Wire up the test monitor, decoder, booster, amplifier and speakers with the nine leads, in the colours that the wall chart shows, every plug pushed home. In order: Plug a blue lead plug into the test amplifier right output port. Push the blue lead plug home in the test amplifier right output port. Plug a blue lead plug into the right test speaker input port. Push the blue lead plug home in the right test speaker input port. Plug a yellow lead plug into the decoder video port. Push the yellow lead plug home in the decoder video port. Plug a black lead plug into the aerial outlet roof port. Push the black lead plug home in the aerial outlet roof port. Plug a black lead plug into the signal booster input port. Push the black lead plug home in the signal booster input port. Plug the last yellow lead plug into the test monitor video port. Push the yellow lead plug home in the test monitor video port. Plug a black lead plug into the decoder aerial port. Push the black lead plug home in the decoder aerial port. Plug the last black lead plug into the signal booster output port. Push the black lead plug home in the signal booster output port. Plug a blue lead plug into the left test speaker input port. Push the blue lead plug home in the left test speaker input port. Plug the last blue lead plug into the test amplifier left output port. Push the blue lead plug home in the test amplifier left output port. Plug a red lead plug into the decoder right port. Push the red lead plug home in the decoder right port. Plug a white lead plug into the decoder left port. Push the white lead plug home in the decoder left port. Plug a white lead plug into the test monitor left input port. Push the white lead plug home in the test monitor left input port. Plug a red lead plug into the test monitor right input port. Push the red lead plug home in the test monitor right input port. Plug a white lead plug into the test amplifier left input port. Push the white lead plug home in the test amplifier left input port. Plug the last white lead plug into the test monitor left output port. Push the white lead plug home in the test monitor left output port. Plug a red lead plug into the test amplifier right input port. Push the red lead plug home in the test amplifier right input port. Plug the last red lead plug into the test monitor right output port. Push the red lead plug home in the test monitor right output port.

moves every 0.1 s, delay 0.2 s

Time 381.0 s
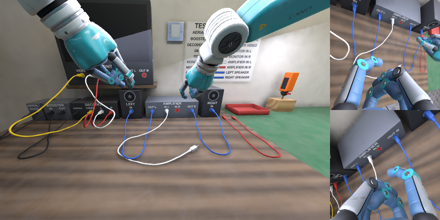C520 R532519349485575564517566427000t500518596i515500623m500484568r485500623e602453288 L482513320537576553543435563000t500482596i515500623m500516568r485500623e395450281 E500520

R535468477500495500500 L531535493500510500500e526526520
R535468477500495500500 L531535493500510500500e526528518
R535469478500494500500 L532536494500511500500e526529515
R533471479500494500500e533490461 L532536494500511500500e527528513
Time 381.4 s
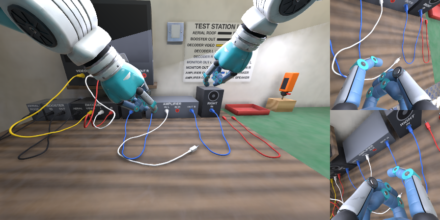C520 R547507339480575563523566428000t500518596i515500623m500484568r485500623e619445274 L496529318545576547553435555000t500483596i515500623m500516568r485500623e406462290 E500520

R530474481500495500500 L531534494500510500500e526528511
R523476485500497500500 L531527494500509500500e528523509
R517486488500498500500 L528527493500508500500e526522507
R509491495500498500500 L523519496
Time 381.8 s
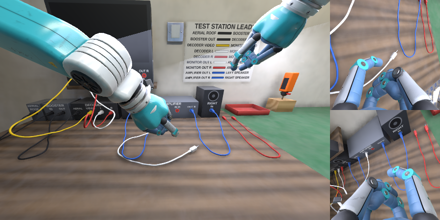C519 R560495331475575561528566430000t500518596i515500623m500484568r485500623e632441259 L510543315551577539561436547000t500482596i515500623m500516568r485500623e418473295 E500520

L517512497
R499498499 L509506498500500500500
hold
L500499499
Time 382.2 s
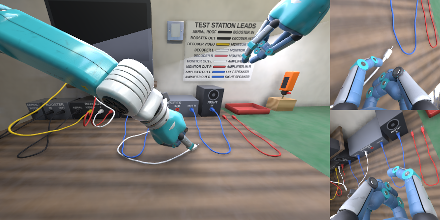C520 R562492330474575561529566431000t500518596i515500623m500484568r485500623e634440255 L518549314553577537563436544000t500482596i515500623m500517567r485500623e425478296 E500520

hold
L501499500
L509503506
L517508512
L516511511500499500500
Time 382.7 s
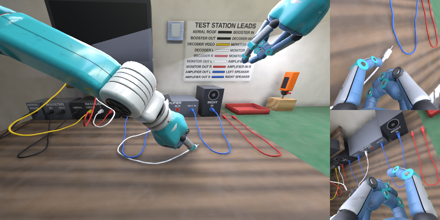C520 R562492330474575561529566431000t500518596i515500623m500484568r485500623e634440255 L520550315553577537563436544000t500482596i515500623m500516568r485500623e426478296 E500520

L510510507
L505509503
L501507500
L500503499
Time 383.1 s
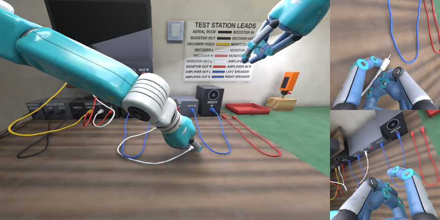C520 R562492330474575561529566431000t500518596i515500623m500484568r485500623e634440255 L524555319552577537562436545000t500482596i515500623m500516568r485500623e432483296 E500520

hold
L500499499
hold
Li492500500r508500500
Li483500491r517500491
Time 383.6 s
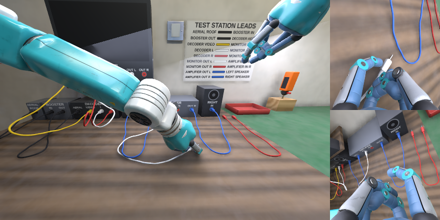C520 R562492330474575561529566431000t500518596i515500623m500484567r485500623e633440255 L524556319552577537562436545000t500483596i515500623m500516568r485500623e432484296 E500520

Li482500490r518500490
Li482500489r518500489
Li482500488r518500488
hold
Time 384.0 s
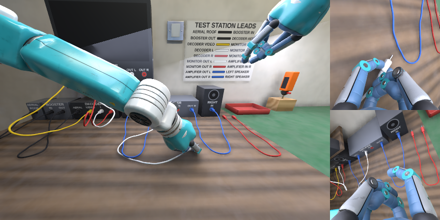C520 R562492330474575561529566431000t500518596i515500623m500484568r485500623e633440255 L524556319552577537562436545000t500482596i510500622m500517567r490500622e432484296 E500520

hold
Li483500489
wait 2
L496485498e495487500
L491471496e491474501
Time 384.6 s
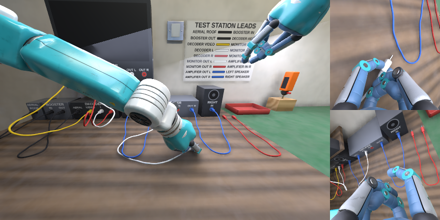C520 R562492330474575561529566431000t500518596i515500623m500484567r485500623e634440255 L524556319552577537562436545000t500483596i510500622m500516568r490500622e432484296 E500520

L487458495500496500500e484469500
L484454493500492500500e483468499
L481450495500489500500e483467498
L477453495500486500500e483469495
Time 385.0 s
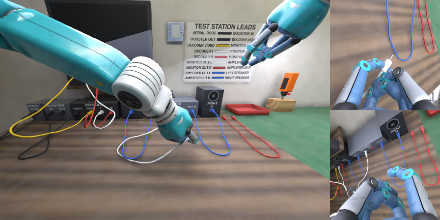C519 R562494330474575561529566431000t500518596i515500623m500484568r485500623e633441256 L519542317550576541559435548000t500482596i510500622m500516568r490500622e426473296 E500520

L470456500500484500500e478471493
L463464504500484501500e474473490
L459468508500484500500e471477488
L457471509500484500500e469480486
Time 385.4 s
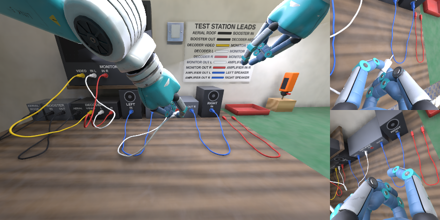C519 R562493330474575561529566431000t500518596i515500623m500484568r485500623e633441256 L506523317540576551547435560000t500483596i510500622m500516568r490500622e417460293 E500520

L456471509500485500500e470478483
L456473509500485501500
L456472510500484501500
L457472512500484500500
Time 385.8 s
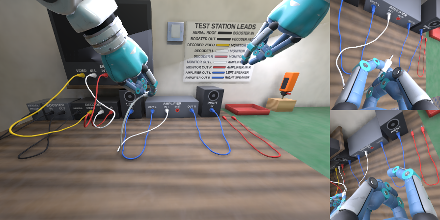C520 R562493330474575561529566431000t500518596i515500623m500484568r485500623e634441256 L487511322527576559532435569000t500482596i510500622m500516568r490500622e404451286 E500520

L462477521500484500500
L469484532500484500500e493493493
L482492543500484501500e509498505
L492499549500485501500e520504514
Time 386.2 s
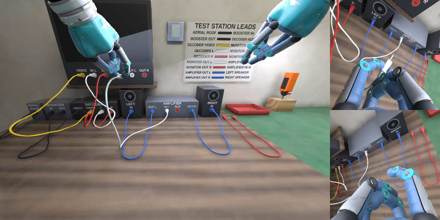C519 R562493330474575561529566431000t500518596i515500623m500484568r485500623e634441256 L471502331513576563515435575000t500482596i510500622m500517567r490500622e395447280 E500520

L498504551500485500500e526509518
L498504551500486500500e527510517
L498504545500491500500
L499502537
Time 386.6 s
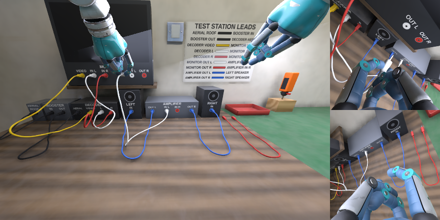C520 R562494330474575561529566431000t500518596i515500623m500484567r485500623e634441256 L468504353499577564498436577000t500483596i510500622m500516568r490500622e405449287 E500520

L499500527501500500500
L499498519
L500498510
hold
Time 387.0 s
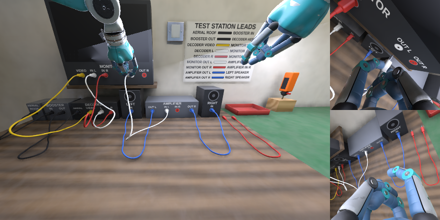C520 R562493330474575561529566431000t500518596i515500623m500484568r485500623e634441255 L467504366497577564496436577000t500482596i510500622m500516568r490500622e411453290 E500520

hold
hold
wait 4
L500499501499500500500
L500499503
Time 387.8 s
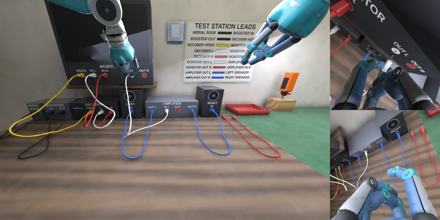C520 R562493330474575561529566431000t500518596i515500623m500484568r485500623e633441255 L467504367497577564496436577000t500482596i510500622m500516568r490500622e412453290 E500520

L501499504498501500500
L501499504
L500499505499501500500
L500499505
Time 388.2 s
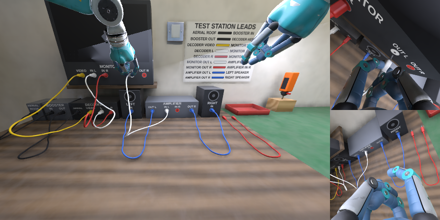C520 R562493330474575561529566431000t500518596i515500623m500484568r485500623e633441255 L468505368497578562497438578000t500482596i510500622m500517568r490500622e413454291 E500520

L500498505
L500498504
L499498504
L499499506
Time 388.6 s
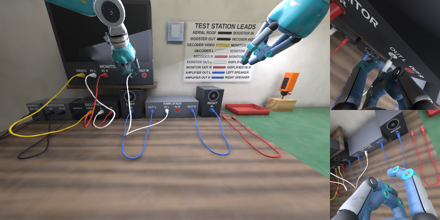C520 R562493330474575561529566431000t500518596i515500623m500484567r485500623e634441256 L468505371498579562498438579000t500483596i510500622m500516568r490500622e414455291 E500520

L499499507
L499499507
L499498505
hold
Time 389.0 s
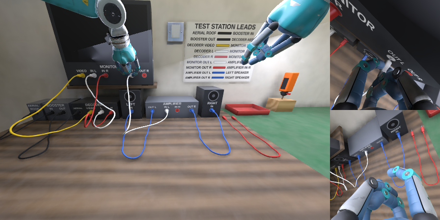C519 R562493330474575561529566431000t500518596i515500623m500484568r485500623e633441256 L467505373498579562498438579000t500482596i510500622m500516568r491500621e415455292 E500520

L499499502
L499499500
hold
hold
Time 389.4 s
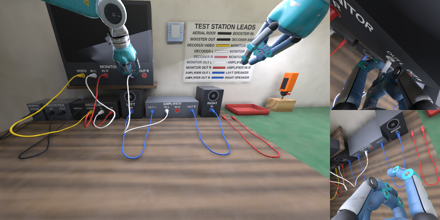C519 R562493330474575561529566431000t500518596i515500623m500484568r485500623e633441256 L467505373498579562498438579000t500482596i510500621m500516568r490500621e415455292 E500520

hold
Li509500499r491500499
hold
Li509500499r491500499
Li506500501r494500501
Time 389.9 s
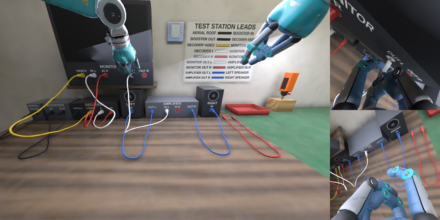C520 R562493330474575561529566431000t500518596i515500623m500484568r485500623e633441256 L467505373498578562497438578000t500482596i512500620m500516568r488500620e415455292 E500520

Li500500502r500500502
Li497500502r503500502
Li496500502r504500502
hold
